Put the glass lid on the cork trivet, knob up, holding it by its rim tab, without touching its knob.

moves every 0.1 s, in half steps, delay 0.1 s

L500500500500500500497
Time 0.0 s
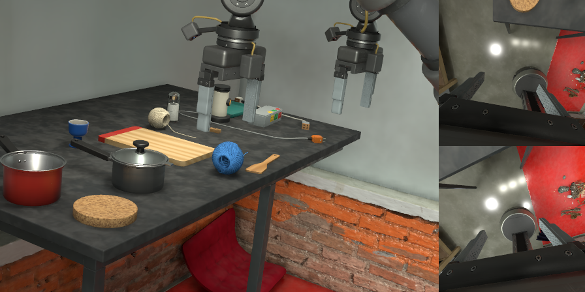C517 R574581619500600500563500577110e634480630 L508577542500600500563500577110e535495486

L498504501506500500500
L496512501515498500494
L494522502525496502500
L492530502533494502494
L492532502540492502500
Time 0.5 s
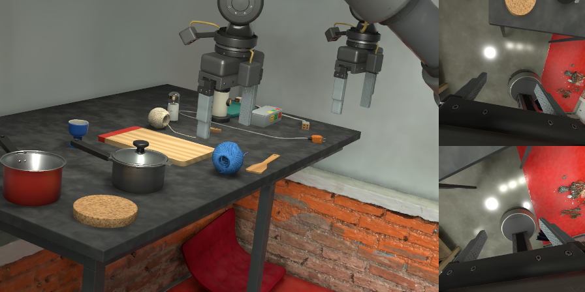C517 R574581619500600500563500577110e634480630 L507581542499598518561486578095e533502475

L493532504544492501494
L496528507544490501500
L496526509542488502494
L498524509542488502500
L500524508542488502493
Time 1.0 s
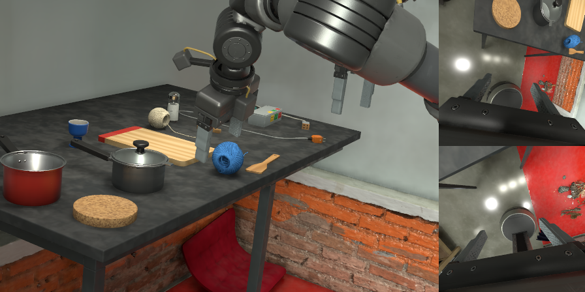C517 R574581619500600500563500577110e634480630 L506588544495587548555462574083e533524453

L500524508541486500500
L500522508541486500493
L503522510541484500500
L503520510541484500492
L503520510539482500500
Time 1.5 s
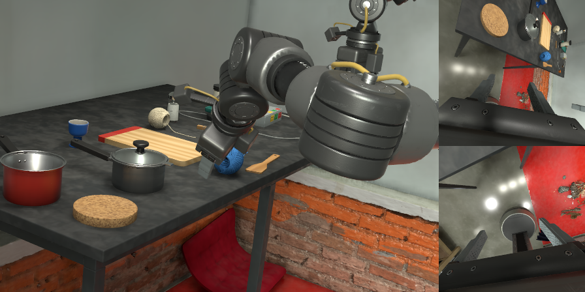C517 R574581619500600500563500577110e634480630 L506594546486563576546436562061e540551438

L503520510539482500492
L501522512539482500500
L502522514539480500492e548586477
L500522516539478500500e545580484
L501524518537478499491e544586493
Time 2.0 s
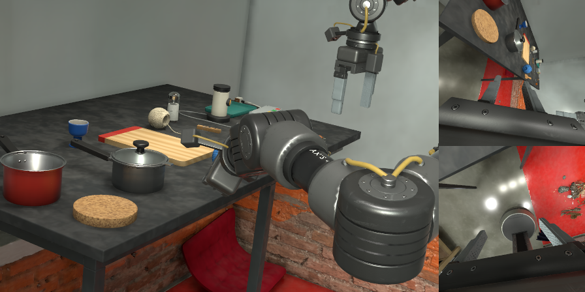C517 R574582619500600500563500577110e634480629 L506599550472536589536418544038e551574431

L499524521537478499500e542598503
L496524524537476499500
L493528529536474497500
L491530537534472497500
L489532546532470496500
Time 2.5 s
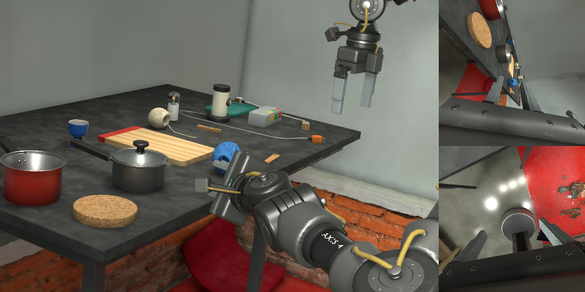C517 R574581619500600500563500577110e634480629 L504606557453510588527407525036e562602437

L487536555531470494500
L482536567529468492500
L478538582527468493500
L473536596522468490500
L471534605520470489500
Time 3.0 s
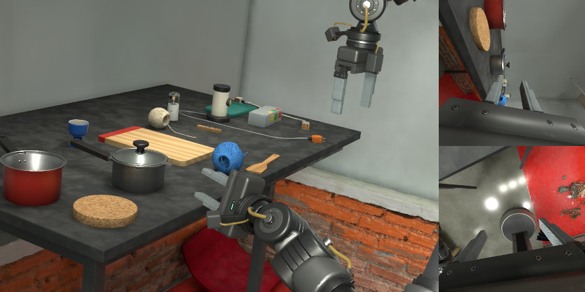C517 R574581619500600500563500577110e634480629 L500614573434496575517402509036e577637469

L471526611515472488500
L473522612511474487500
L475514612507478486500
L479510609504480484500
L482504596502484485500
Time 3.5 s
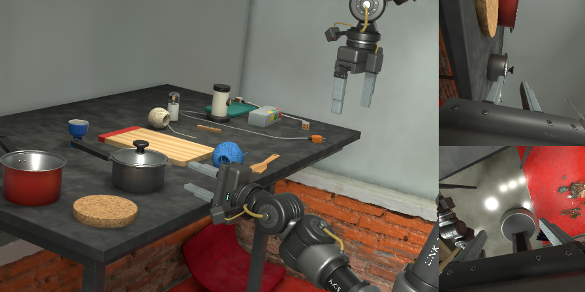C517 R574581619500600500563500577110e634480629 L493619603419499559503400502036e584646512

L486500582501486487500
L489498561499490490500
L493498545498492492500
L496500526
L499500511499498498500
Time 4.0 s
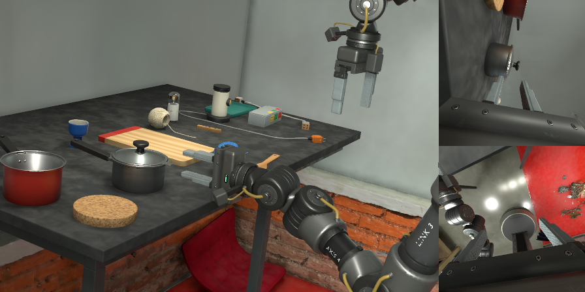C517 R574581619500600500563500577110e634480629 L491618616415504553497400503036e586643533

hold
hold
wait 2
L495504503
L489508505500500500495e487496499
L478510512e478492504
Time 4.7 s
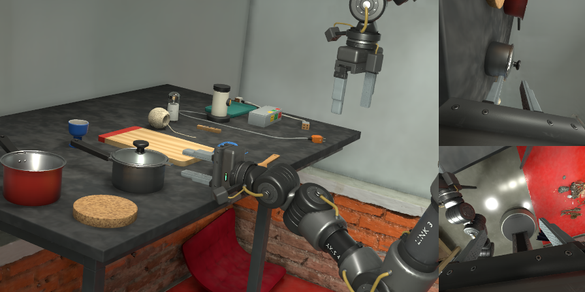C517 R574581619500600500563500577110e634480629 L490619616415504553497400502036e585642534

L471510516500500500493
L470506518
L475502515
L482500511
L486500508
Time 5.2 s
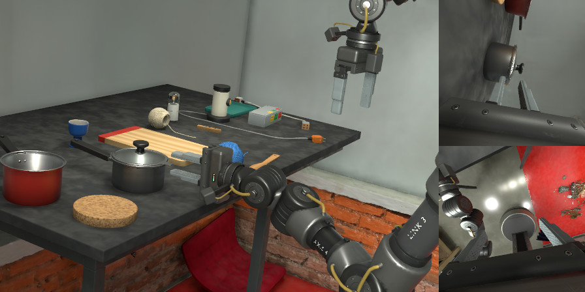C517 R574582619500600500563500577110e634480629 L484620620415504553497400502029e580640536

hold
hold
hold
L500498500500500500471
hold
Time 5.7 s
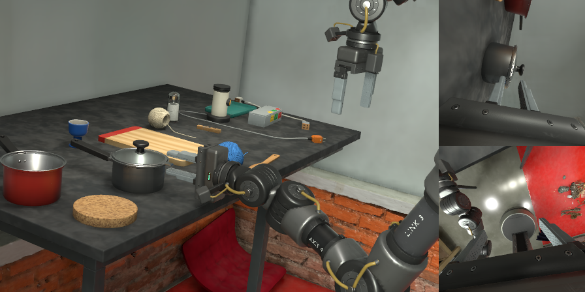C517 R574581619500600500563500577110e634480629 L483621620415504553496400502025e579639537

hold
hold
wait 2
L500496500
L500492500
L500482500503500503500
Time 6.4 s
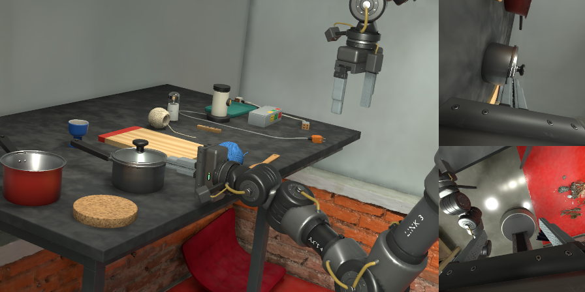C517 R574581619500600500563500577110e634480629 L483620621415505553496400502001e579639537

L502472499503500505500
L502468501503500505500
L501472502503500505500
L500480500
hold
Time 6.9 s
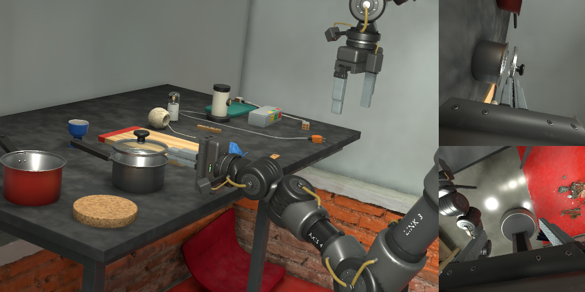C517 R574581619500600500563500577110e634480629 L483614621415501553499400500001e578639538

hold
hold
L500498492
L497498480
L492500463501500502500
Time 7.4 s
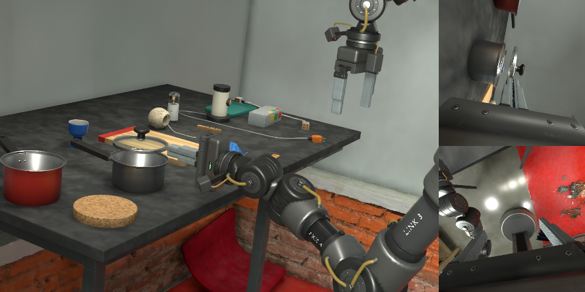C517 R574582619500600500563500577110e634480629 L482614618415500553500400500001e578639537

L489500449
L484500432e488514439
L481500418e485514427
L477504403e486514413
L477508396e490512407
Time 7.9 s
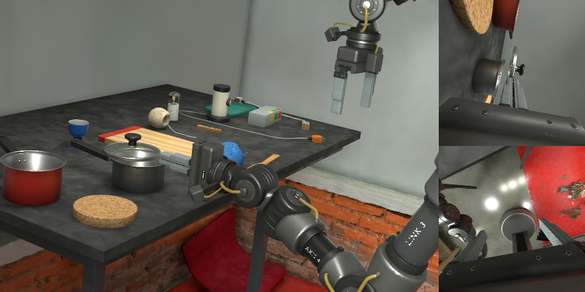C517 R574582619500600500563500577110e634480630 L478614599415500553500400500001e576643521

L477514394e491508401
L477522396
L480534406
L484544424
L488550447
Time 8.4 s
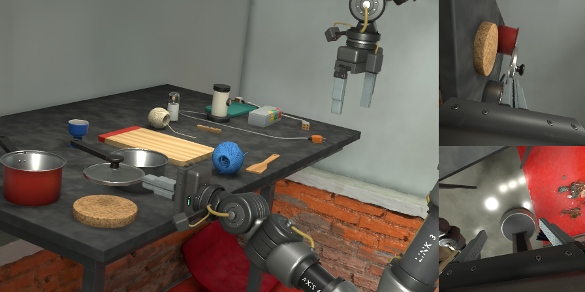C517 R574581619500600500563500577110e634480630 L473621578415500553500400500001e575644499

L492548469
L496540485
L500532492
L501522498
L500514500
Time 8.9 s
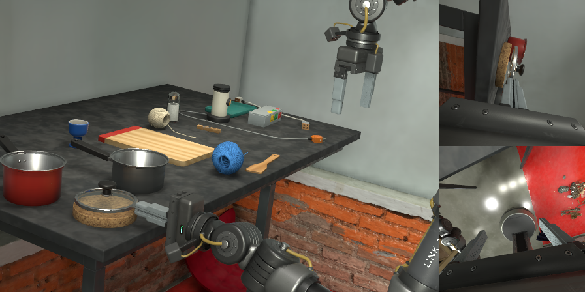C517 R574581619500600500563500577110e634480629 L472631574415500553500400500001e578644495

L500508500
hold
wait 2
L500498500500500500516
hold
hold
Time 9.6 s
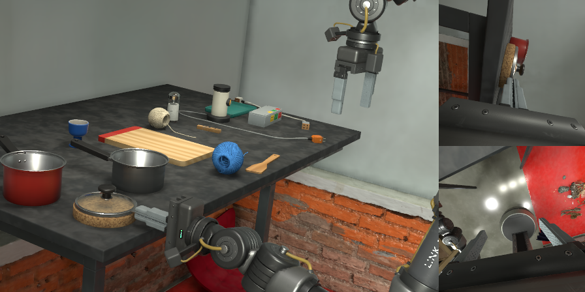C517 R574581619500600500563500577110e634480629 L472632574415500553500400500009e578644495

hold
hold
hold
L506500498
L513500495
L523500486
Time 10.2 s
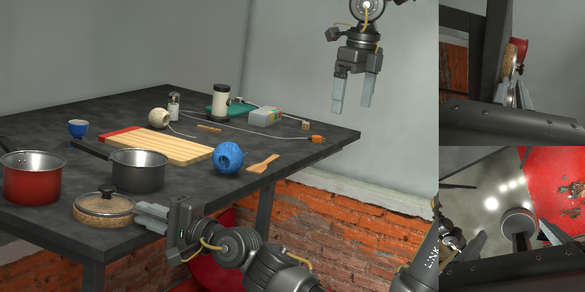C517 R574582619500600500563500577110e634480629 L474631573415500553500400500017e579644495

L535500476
L548492469
L557482464e542502456
L557470466500500500518e538500455
L550460470
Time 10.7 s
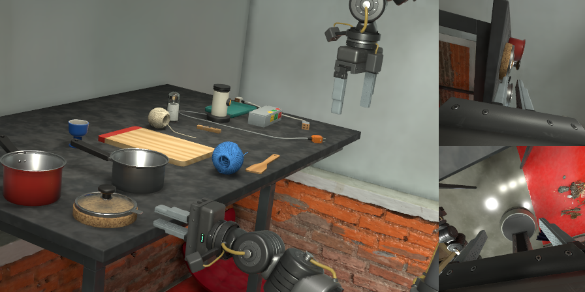C517 R574581619500600500563500577110e634480630 L485629566415500553500400500017e588645486

L540456477500500500540
L527462483500500500530
L514474490
L505488497
hold
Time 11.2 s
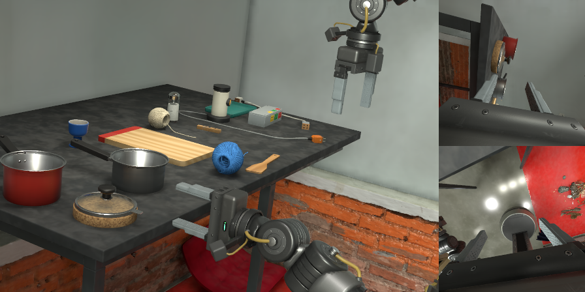C517 R574581619500600500563500577110e634480629 L491621562415500553500400500060e591645482

L500500500
hold
hold
hold
hold
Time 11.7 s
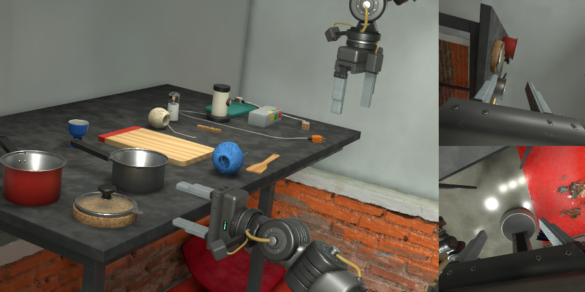C517 R574581619500600500563500577110e634480629 L491621562415500553500400500060e591645482

hold
hold
hold
hold
hold
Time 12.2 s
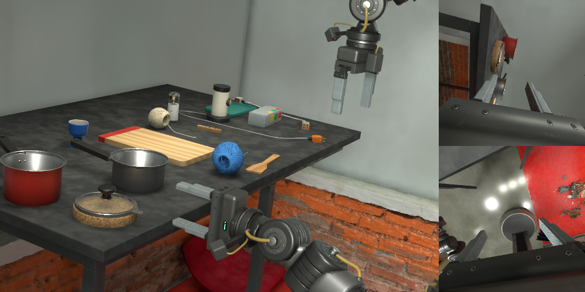C517 R574581619500600500563500577110e634480629 L491621562415500553500400500060e591645482

done
